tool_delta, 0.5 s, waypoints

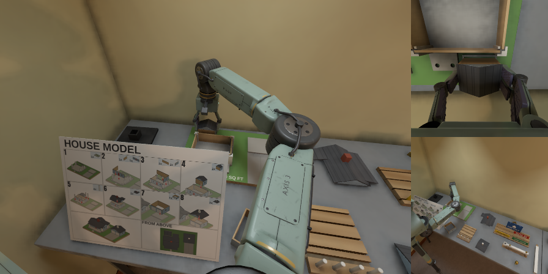R 8 483 606, 0 100 0, -98 0 17, 78. Base. Camera 1318, 0 67 74, 100 0 0

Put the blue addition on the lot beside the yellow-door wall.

R501500514500500500491 B500500500
